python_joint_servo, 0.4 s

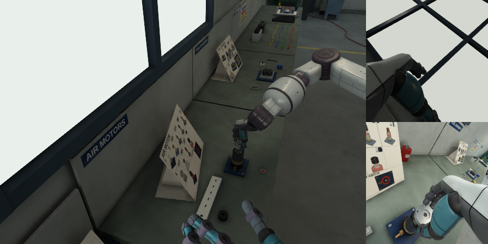R joints 109 52 -109 115 55 -96 128, 656 -292 166, 2 1 -100, 49 -87 0, 51, tips 21 20 153, 34 92 155, 9 91 154. L joints 30 25 37 134 49 -49 70, 570 454 601, 79 -59 17, -50 -77 -39, 119, tips 21 14 152, 30 -130 154, 6 -130 154. Torso joints 533. Base. Camera 525 738 1003, 32 -75 -58, -93 -37 -2
right.servo_j([1.904, 0.909, -1.907, 2.013, 0.959, -1.668, 2.226])
right.gripper.move(0.051)
right.move_thumb(0.021, 0.020, 0.153)
right.move_index(0.034, 0.092, 0.155)
right.move_middle(0.009, 0.091, 0.154)
left.servo_j([0.527, 0.444, 0.643, 2.341, 0.847, -0.848, 1.223])
left.gripper.move(0.119)
left.move_thumb(0.021, 0.014, 0.152)
left.move_index(0.030, -0.130, 0.154)
left.move_middle(0.006, -0.130, 0.154)
torso.move(0.533)
base.move(0.000, 0.000, 0.000)

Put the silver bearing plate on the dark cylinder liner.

right.servo_j([1.896, 0.909, -1.909, 2.014, 0.944, -1.662, 2.236])
right.gripper.move(0.036)
right.move_thumb(0.022, 0.030, 0.152)
right.move_index(0.034, 0.087, 0.154)
right.move_middle(0.009, 0.088, 0.153)
